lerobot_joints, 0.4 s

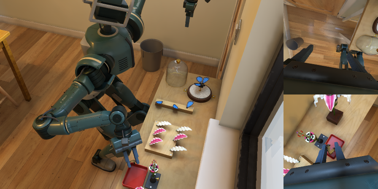R joints 114 105 -100 127 -116 89 -114, 353 -513 124, 40 -36 -84, -71 -70 -4, 25. L joints 0 120 14 102 123 -96 18, 357 421 247, 0 0 -100, 0 -100 0, 110. Torso joints 260. Base. Camera 570 -1022 1084, -23 66 -72, 94 34 0
{"right_j1.pos": 114.1, "right_j2.pos": 105.4, "right_j3.pos": -100.4, "right_j4.pos": 127.3, "right_j5.pos": -116.2, "right_j6.pos": 88.9, "right_j7.pos": -114.3, "right_grip.pos": 23, "left_j1.pos": 0.3, "left_j2.pos": 120.0, "left_j3.pos": 13.8, "left_j4.pos": 102.2, "left_j5.pos": 122.5, "left_j6.pos": -95.8, "left_j7.pos": 17.5, "left_grip.pos": 100, "t1.pos": 259.9, "forward.pos": 0.0, "left.pos": 0.0, "turn_left.pos": 0.0}

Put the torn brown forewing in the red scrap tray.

{"right_j1.pos": 110.5, "right_j2.pos": 106.7, "right_j3.pos": -103.9, "right_j4.pos": 128.7, "right_j5.pos": -120.1, "right_j6.pos": 83.6, "right_j7.pos": -111.6, "right_grip.pos": 21, "left_j1.pos": 0.3, "left_j2.pos": 120.1, "left_j3.pos": 13.8, "left_j4.pos": 102.2, "left_j5.pos": 122.5, "left_j6.pos": -95.8, "left_j7.pos": 17.5, "left_grip.pos": 100, "t1.pos": 259.9, "forward.pos": -0.1, "left.pos": -0.1, "turn_left.pos": 0.0}
